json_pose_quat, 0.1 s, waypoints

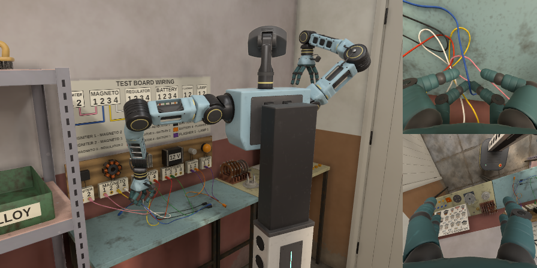R 266 -392 625, 0 0 -100, 0 100 0, 112, tips 19 -66 131, 19 66 131, -19 66 131, -19 -66 131. L 299 484 88, 6 3 -100, -47 88 0, 29, tips 19 23 109, 19 -23 109, -19 -6 128, -19 6 128. Base. Camera -946 686 692, 90 -37 -22, -38 -93 -1
{"right": {"position": [0.266, -0.392, 0.625], "rotation": [0.001, 0.000, -1.000, 0.000], "gripper": 0.112, "thumb": [0.019, -0.066, 0.131], "index": [0.019, 0.066, 0.131], "middle": [-0.019, 0.066, 0.131], "ring": [-0.019, -0.066, 0.131]}, "left": {"position": [0.299, 0.484, 0.088], "rotation": [0.034, -0.242, 0.970, 0.008], "gripper": 0.029, "thumb": [0.019, 0.023, 0.109], "index": [0.019, -0.023, 0.109], "middle": [-0.019, -0.006, 0.128], "ring": [-0.019, 0.006, 0.128]}, "base": [0.000, 0.000, 0.000]}

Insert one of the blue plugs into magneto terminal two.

{"right": {"rotation": [0.001, 0.000, -1.000, -0.001]}, "left": {"position": [0.306, 0.495, 0.121], "rotation": [0.042, -0.284, 0.958, 0.012], "gripper": 0.030, "index": [0.019, -0.024, 0.109], "middle": [-0.019, 0.002, 0.124], "ring": [-0.019, -0.002, 0.124]}}
